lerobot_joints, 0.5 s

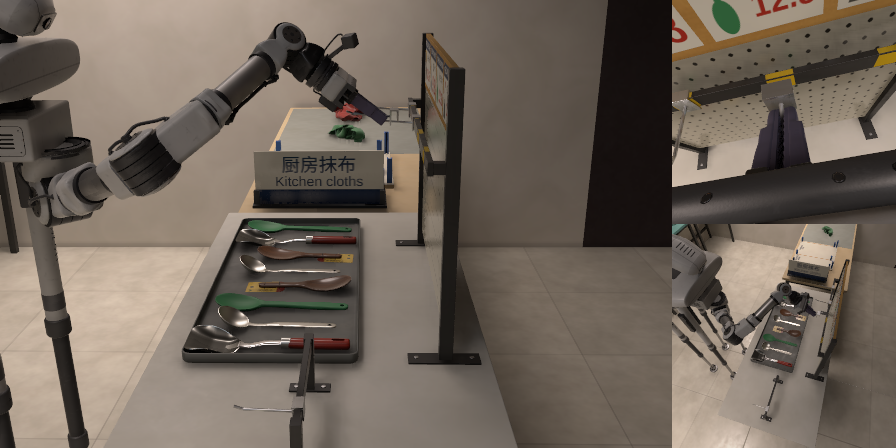R joints 49 109 -63 96 -109 81 51, 868 21 399, 79 0 -61, 0 -100 0, 3. Torso joints 618. Base. Camera 841 -1394 686, -4 94 -34, 100 4 -1
{"j1.pos": 48.7, "j2.pos": 108.5, "j3.pos": -62.7, "j4.pos": 95.9, "j5.pos": -109.1, "j6.pos": 81.2, "j7.pos": 50.7, "grip.pos": 3, "t1.pos": 617.8, "forward.pos": 0.0, "left.pos": 0.0, "turn_left.pos": 0.0}

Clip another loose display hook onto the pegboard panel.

{"j1.pos": 43.6, "j2.pos": 107.2, "j3.pos": -67.0, "j4.pos": 87.4, "j5.pos": -111.8, "j6.pos": 77.0, "j7.pos": 47.1, "grip.pos": 0, "t1.pos": 617.8, "forward.pos": 0.0, "left.pos": 0.1, "turn_left.pos": 0.0}
